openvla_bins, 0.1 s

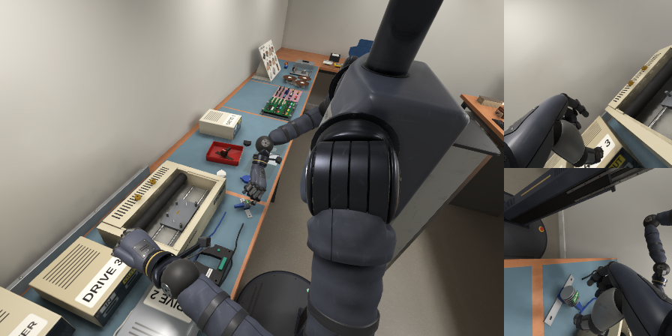R -16 119 955, -59 73 35, 36 62 -70, 36, tips 15 12 125, 15 82 125, 6 43 74, -10 41 66, -21 39 59. L -310 212 616, -59 43 68, 59 81 0, 40, tips 15 -9 124, 15 -84 126, 6 -44 74, -10 -40 66, -22 -39 60. Base. Camera 764, 10 -77 -63

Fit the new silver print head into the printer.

128 129 129 128 128 128 87 128 131 128 128 124 128 128 128 128 128 128 128 128 128 128 128 128 128 128 128 128 104 128 128 128 128 128 128 128 128 128 128 128 128 128 128 128 128 128 128
